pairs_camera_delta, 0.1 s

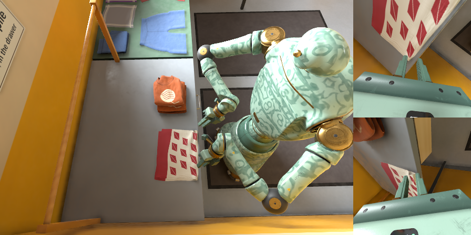R 143 39 1128, -58 53 62, 80 24 54, 19. L 127 239 1018, -39 63 67, 85 -4 53, 25. Base. Camera 1896, -1 -41 -91

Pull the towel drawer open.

R: position x=+8 y=-21 z=+11 rotation rx=+0.3 ry=-0.6 rz=+0.2 | L: position x=-1 y=-14 z=-3 rotation rx=+4.7 ry=-2.5 rz=-4.7 grip=+2 | base forward=+0 left=+0 turn_left=+0.0
